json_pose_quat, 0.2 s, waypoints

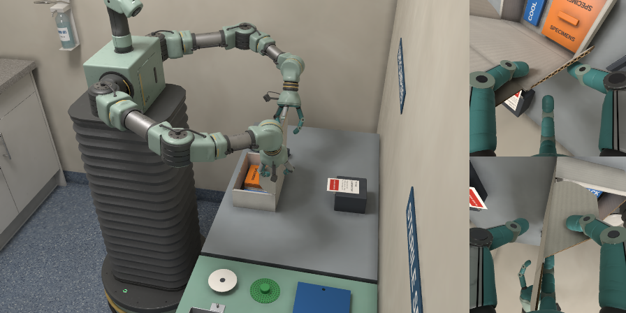R 598 -133 208, 0 50 -87, -95 28 16, 56, tips 0 -35 147, 33 15 147, -30 19 147. L 592 114 206, 0 -50 -87, -80 52 -30, 56, tips 0 36 147, 31 -18 146, -31 -17 146. Base. Camera 825 -1433 1191, -23 78 -58, 97 25 -4
{"right": {"position": [0.598, -0.133, 0.208], "rotation": [0.151, -0.561, 0.787, 0.209], "gripper": 0.056, "thumb": [0.000, -0.035, 0.147], "index": [0.033, 0.015, 0.147], "middle": [-0.030, 0.019, 0.147]}, "left": {"position": [0.592, 0.114, 0.206], "rotation": [0.116, 0.435, -0.863, 0.230], "gripper": 0.056, "thumb": [0.000, 0.036, 0.147], "index": [0.031, -0.018, 0.146], "middle": [-0.031, -0.017, 0.146]}, "base": [0.000, 0.000, 0.000]}

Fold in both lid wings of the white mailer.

{"right": {"position": [0.588, -0.112, 0.206], "rotation": [0.139, -0.515, 0.816, 0.224], "gripper": 0.055, "thumb": [0.000, -0.036, 0.147], "index": [0.029, 0.020, 0.147], "middle": [-0.032, 0.016, 0.147]}, "left": {"position": [0.584, 0.090, 0.207], "rotation": [0.117, 0.423, -0.864, 0.248], "gripper": 0.055, "thumb": [0.000, 0.036, 0.146], "index": [0.029, -0.020, 0.147], "middle": [-0.031, -0.018, 0.146]}}
